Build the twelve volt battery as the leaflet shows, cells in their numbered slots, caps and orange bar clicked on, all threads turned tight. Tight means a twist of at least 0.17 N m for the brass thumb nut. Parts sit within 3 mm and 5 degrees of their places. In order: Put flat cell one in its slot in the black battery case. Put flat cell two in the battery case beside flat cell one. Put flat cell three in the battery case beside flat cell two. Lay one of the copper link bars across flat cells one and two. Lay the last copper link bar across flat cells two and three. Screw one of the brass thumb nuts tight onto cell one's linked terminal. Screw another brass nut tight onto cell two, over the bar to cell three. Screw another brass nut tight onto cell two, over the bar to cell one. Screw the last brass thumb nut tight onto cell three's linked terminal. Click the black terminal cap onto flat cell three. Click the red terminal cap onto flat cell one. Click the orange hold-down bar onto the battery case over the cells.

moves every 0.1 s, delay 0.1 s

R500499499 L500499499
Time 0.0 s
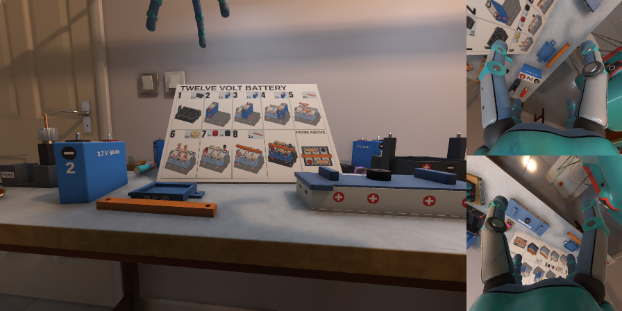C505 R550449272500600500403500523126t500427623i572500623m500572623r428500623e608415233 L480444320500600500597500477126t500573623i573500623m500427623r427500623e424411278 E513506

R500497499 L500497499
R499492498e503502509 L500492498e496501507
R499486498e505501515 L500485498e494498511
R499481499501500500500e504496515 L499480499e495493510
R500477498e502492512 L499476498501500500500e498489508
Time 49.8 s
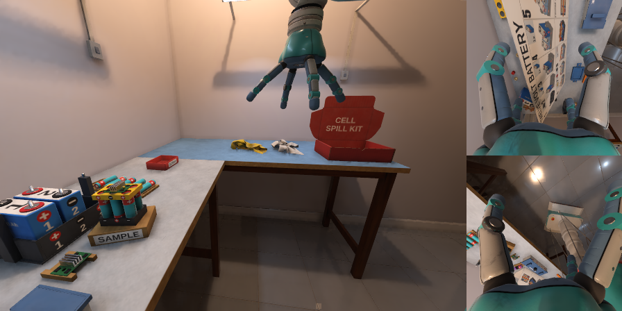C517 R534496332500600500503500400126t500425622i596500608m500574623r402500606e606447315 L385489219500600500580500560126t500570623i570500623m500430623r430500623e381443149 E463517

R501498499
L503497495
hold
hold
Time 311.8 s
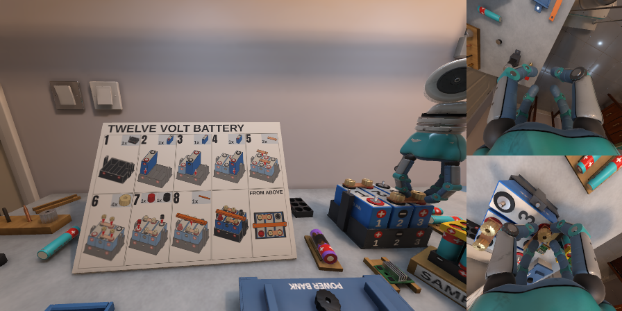C514 R599537321500600500504500400030t500478623i522500623m500522623r478500623e638455267 L407497259500600500595500469032t500523623i523500623m500478623r477500623e364452201 E480514

R501498499500465500500
R501498500500474500500
R500499500500485500500
hold
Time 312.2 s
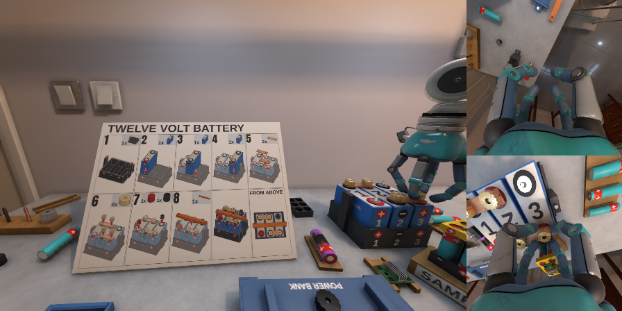C514 R599537321500600500548500412030t500478623i522500623m500522623r478500623e638454266 L407497259500600500595500469032t500523623i523500623m500478623r477500623e364452201 E480514

hold
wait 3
R501500500
hold
R500500499
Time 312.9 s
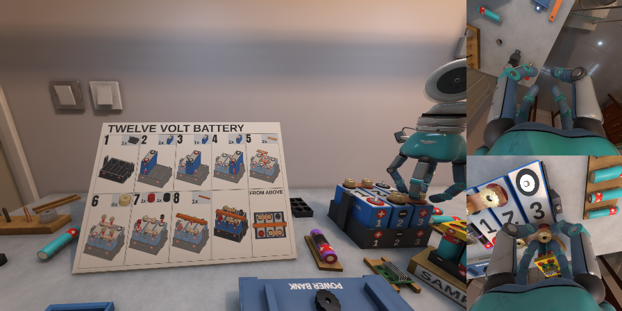C514 R599537321500600500550500413030t500478623i522500623m500522623r478500623e638455267 L407497259500600500595500469032t500523623i523500623m500478623r477500623e364452201 E480514

hold
hold
R500499500500503500500t500503500i496500500m500496500r505500500
R500499500500506500500t500504500m500495500
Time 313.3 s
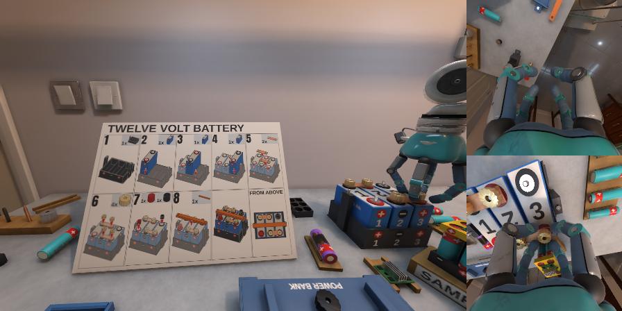C514 R599538321500600500549500413030t500478623i522500623m500522623r478500623e638455267 L407497259500600500595500469032t500523623i523500623m500478623r477500623e364452201 E480514

R500498500500511500500t500504500i495500500m500495500r506500500
R500498499500517500500t500504500i495500500m500495500r505500500
R501499499500527500500t500504500i496500500m500496500
R500499499500536500500t500501500i498500499m500497499r503500499
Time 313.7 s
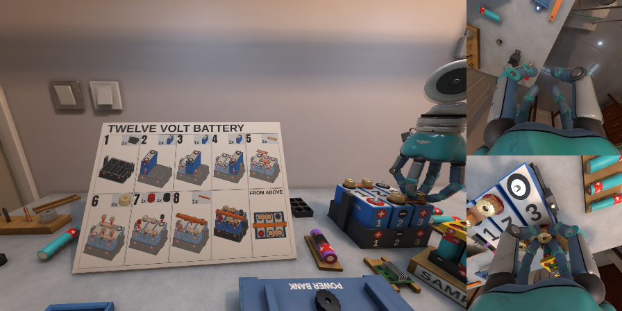C514 R599538321500600500535500406021t500483623i517500623m500517624r483500624e638455267 L407497259500600500595500469032t500523623i523500623m500478623r477500623e364452201 E480514

R500499500500546500500t500505497i491500495m500490495r510500495
R500499500500552500500t500510494i484500491m500484491r517500490
R500499500500555500500t500512493i481500489m500482489r519500488
R500498500500555500500t500511494i482500490r518500489
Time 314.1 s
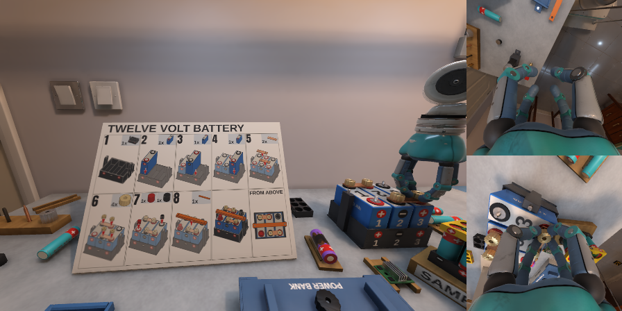C514 R599538321500600500463500407017t500485622i516500622m500515623r486500623e638455267 L407497259500600500595500469032t500523623i523500623m500478623r477500623e364452201 E480514

R500498499501556500500t500506497i488500494m500488494r512500494
R500498499501556500500
R500497499500556500500t500507497m500489494
R500498499499555500500
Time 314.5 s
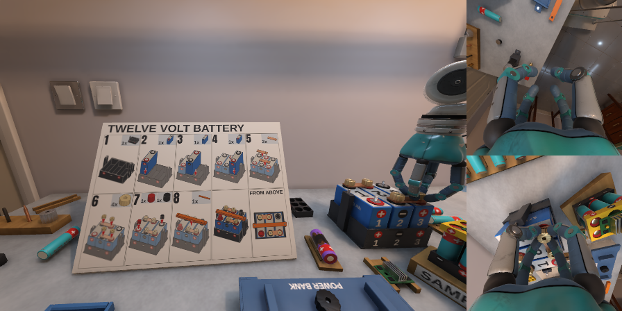C514 R599538321500600501411500455017t500484622i516500622m500515622r485500623e638455267 L407497259500600500595500469032t500523623i523500623m500478623r477500623e364452201 E480514

R500498499500556500500
R500498499500556500500
R500498499500556500500
R500498499500556500500
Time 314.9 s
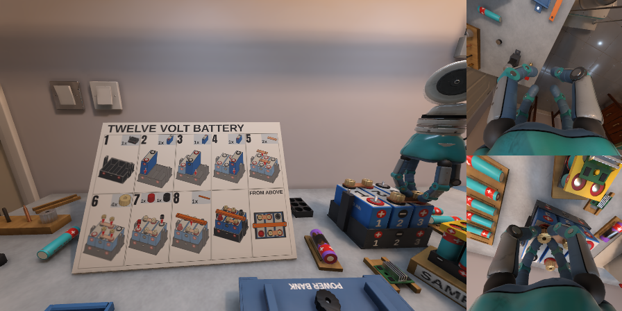C514 R599538321500600500410500544017t500484622i515500622m500515622r485500623e638455267 L407497259500600500595500469032t500523623i523500623m500478623r477500623e364452201 E480514

R500498499500556500500
R500497499500555500500
R500497499500556500500
R500498499500556500500
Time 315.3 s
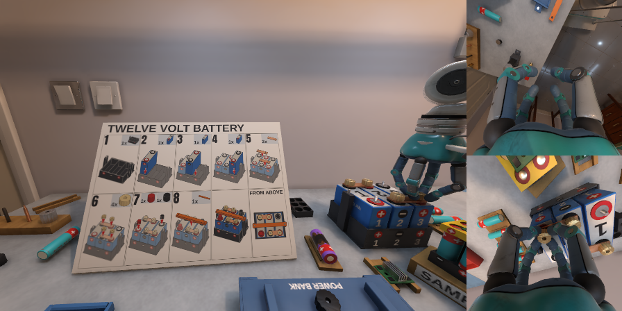C514 R599538321500600500471500596017t500485622i515500622m500515622r485500623e638455267 L407497259500600500595500469032t500523623i523500623m500478623r477500623e364452201 E480514

R500498499500556500500
R499497499500556500500
R499497499500556500500
R500498500501556500500
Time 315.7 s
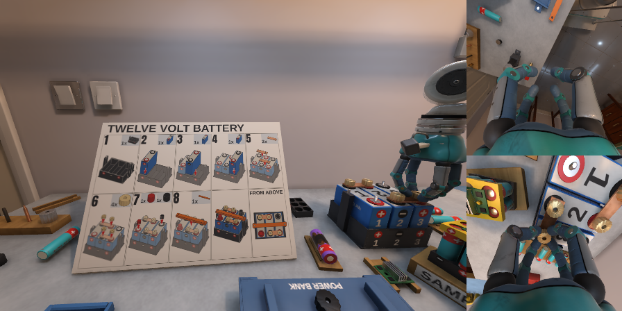C514 R599538321500600500541500591017t500485622i515500622m500515622r485500623e638455267 L407497259500600500595500469032t500523623i523500623m500478623r477500623e364452201 E480514

R500497500501556500500t500509495i486499493m500486493r515499492
R500497500500555500500t500507496i488499494m500489494r513499493
R500498500500550500500i488499494r513499493
R500497500500544500500i488499494r513499493
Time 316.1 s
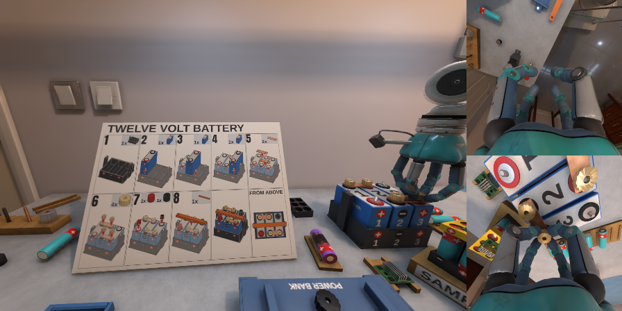C514 R599538321500600500597501523017t500485622i515500622m500515622r485500623e638455267 L407497259500600500595500469032t500523623i523500623m500478623r477500623e364452201 E480514

R500497500500538500500t500508496i487499494m500488494r514499493
R500497500500534499500t500507496i488499494r513499493
R500497500500529499500i488499494m500489495r513499493
R500497500501525500500i488499494r513499493
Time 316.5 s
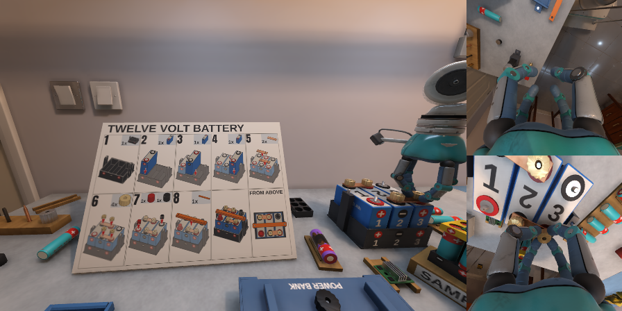C514 R599538321500600500595500469017t500485622i515500622m500515622r485500623e638455267 L407497259500600500595500469032t500523623i523500623m500478623r477500623e364452201 E480514

R500497500501521500500
R500497500500517500500t500509496i486499493m500487493r515499492
R500497500500510500500t500510495i485499492m500485492r517499491
Rt500507496i488499494m500489494r513499493
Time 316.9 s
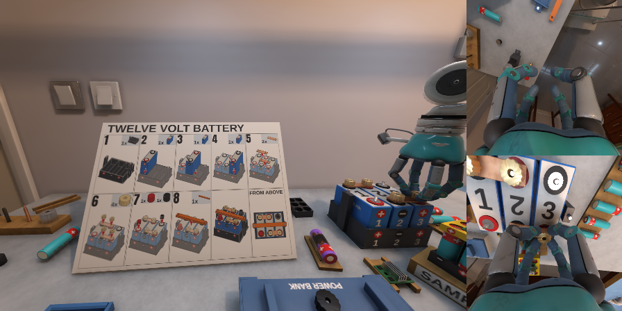C514 R599538321500600500583500444017t500485622i515500622m500515622r485500623e638455267 L407497259500600500595500469032t500523623i523500623m500478623r477500623e364452201 E480514

Rt500508496i487499493m500487493r515499492
Rt500510495i485499492m500485492r517499491
Rt500508496i488499494m500488494r514499493
R500497500500497500500t500503499i496500498m500496498r505500498
R500497500500494500500t500499500i501500500m500501500r499500500
R500498500500489500500t500498500i502500500m500502500r498500500
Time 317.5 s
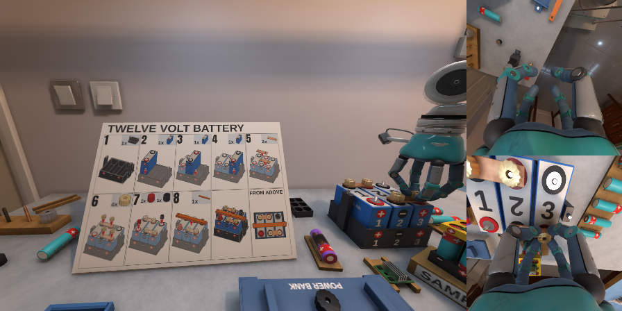C514 R599538321500600500583500444017t500485622i516500622m500515623r485500623e638455267 L407497259500600500595500469032t500523623i523500623m500478623r477500623e364452201 E480514

R500498499500483500500t500497500i503500500m500503500r497500500
R500499499500473500500t500497500i503500500m500503500
R500499499500463500500t500498500
R500499499500453500500t500498500i503500500m500503500r497500500
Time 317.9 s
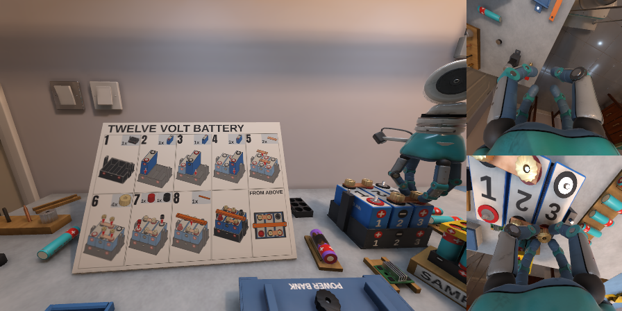C514 R599538321500600500595500467024t500481622i518500623m500519623r482500623e638455267 L407497259500600500595500469032t500523623i523500623m500478623r477500623e364452201 E480514

R500499499500445500500t500498501r497500500
R500499499500441500500t500498501r497500500
R500499499499440500500
R501499499499440500500t500499500i501500501
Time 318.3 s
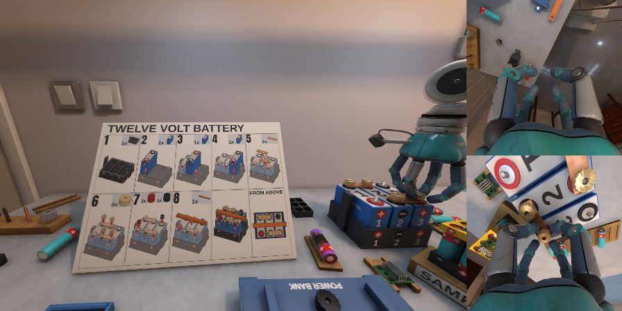C514 R599538321500600501590500543029t500479623i521500623m500521623r479500623e638455267 L407497259500600500595500469032t500523623i523500623m500478623r477500623e364452201 E480514

R501499499500439500500
R500499499500440500500
R500499499500440500500
R500499500500440500500
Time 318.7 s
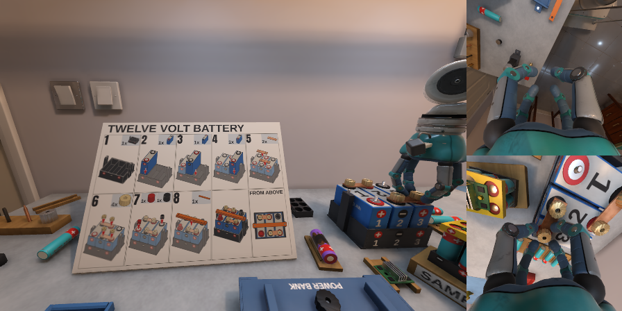C514 R599538321500600500524500597030t500478623i522500623m500522623r478500623e638455267 L407497259500600500595500469032t500523623i523500623m500478623r477500623e364452201 E480514

R500499500500440500500
R500499500500439500500
R500499499500439500500
R500499499499440500500
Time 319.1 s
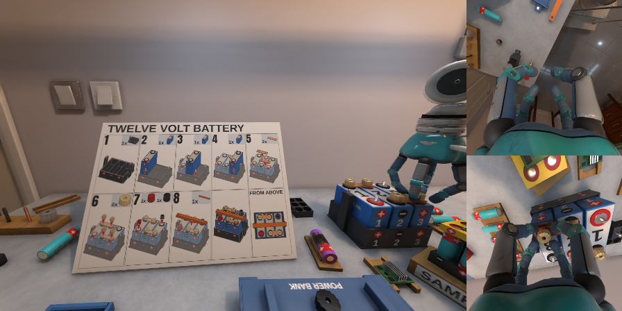C514 R599538321500600501440500580030t500478623i522500623m500522623r478500623e638455267 L407497259500600500595500469032t500523623i523500623m500478623r477500623e364452201 E480514

R500498499499440500500
R500498500500440500500
R501499500500440500500
R501499499500440500500
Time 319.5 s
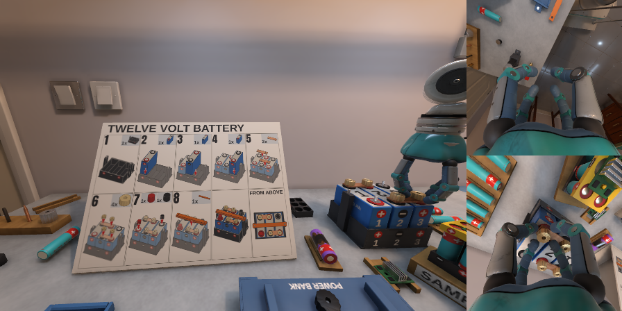C514 R599538321500600500400500504030t500478623i522500623m500522623r478500623e638455267 L407497259500600500595500469032t500523623i523500623m500478623r477500623e364452201 E480514

R500499499500439500500
R500499500500439500500
R500499500500440500500
R500499499500440501500
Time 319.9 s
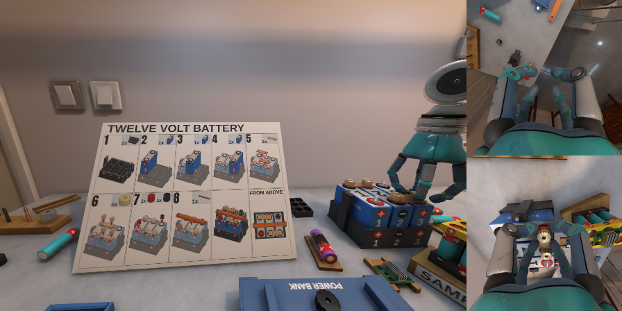C514 R599538321500600500434500425030t500478623i522500623m500522623r478500623e638455267 L407497259500600500595500469032t500523623i523500623m500478623r477500623e364452201 E480514

R500499499500442500500
R500498500500448500500
R500499500500456500500
R500499499500465500500
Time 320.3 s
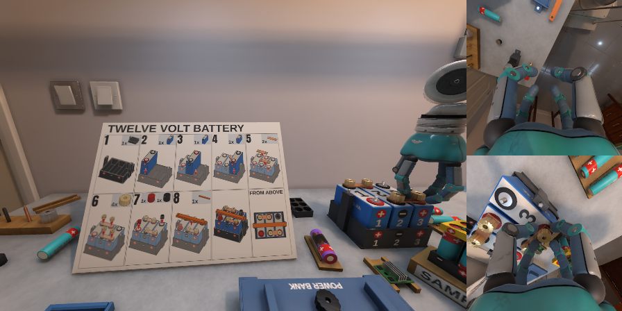C514 R599538321500600500512500401030t500478623i522500623m500522623r478500623e638455267 L407497259500600500595500469032t500523623i523500623m500478623r477500623e364452201 E480514

R500499499500474500500
R501498499500485500500
hold
R500499500
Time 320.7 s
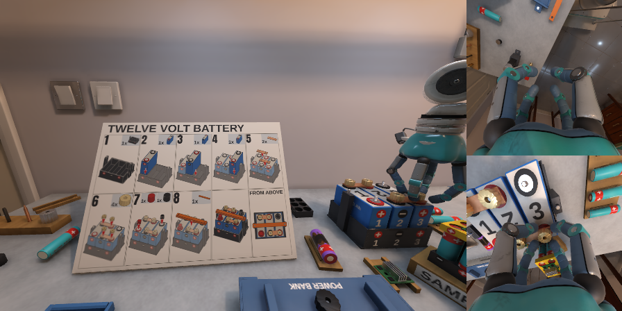C514 R599538321500600500549500413030t500478623i522500623m500522623r478500623e638455267 L407497259500600500595500469032t500523623i523500623m500478623r477500623e364452201 E480514

hold
hold
R500499499500503500500t500504500i495500500m500496500r504500500
R500499499500506500500i494500500r505500500
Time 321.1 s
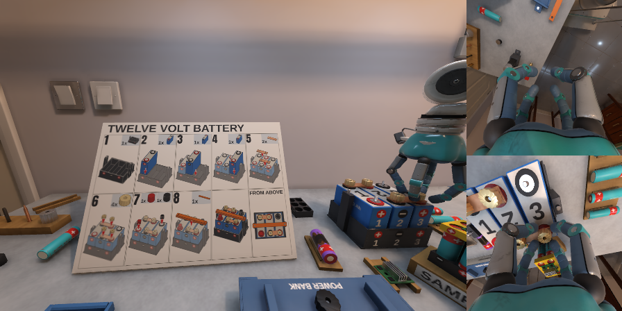C514 R599538321500600500550500413030t500478623i522500623m500522623r478500623e638455267 L407497259500600500595500469032t500523623i523500623m500478623r477500623e364452201 E480514

R501499499500511500500t500504500i494500500m500496500r505500500
R501498500500517500500t500504500i495500499m500495500r505500500
R500498500500527500500t500504500i498500499r504500500
R500499499500536500500t500503498i493500497m500496498r506500497
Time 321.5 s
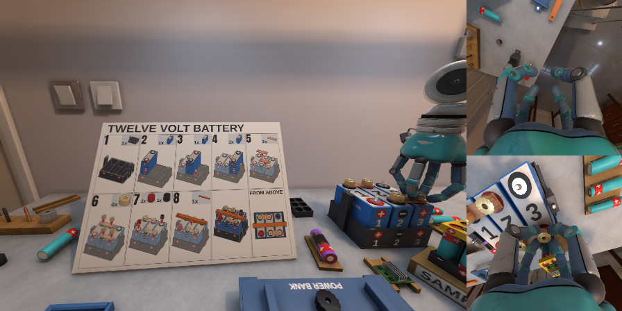C514 R599538321500600500535500406021t500483623i517500624m500517623r483500624e638455267 L407497259500600500595500469032t500523623i523500623m500478623r477500623e364452201 E480514

R500499499500545500500t500505497i488500494m500491495r510500494
R500499499500552500500t500507496i485500492m500487493r513500493
R500498499501556500500t500508496m500488494
R500498499501556500500
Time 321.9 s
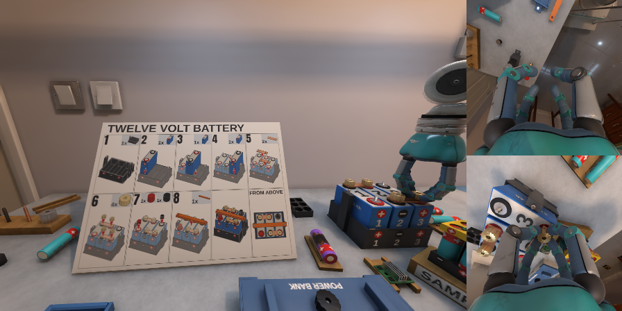C514 R599538321500600500473500404017t500484622i515500623m500515622r485500623e638455267 L407497259500600500595500469032t500523623i523500623m500478623r477500623e364452201 E480514

R500498500500556500500i486500493r513500493
R500498500500556500500t500508496i485500493m500488494
R500498499500555500500r514500493
R500498499500556500500i484500492m500487493
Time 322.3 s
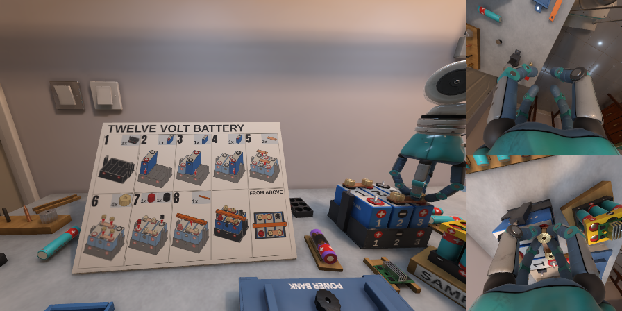C514 R599538321500600500416500446017t500485622i515500623m500515622r485500622e638455267 L407497259500600500595500469032t500523623i523500623m500478623r477500623e364452201 E480514

R500498499500556500500r514500492
R500498499500556500500t500509495i484500491r515500492
R500498499500556500500m500486493
R500498499500556500500i483500491m500486492
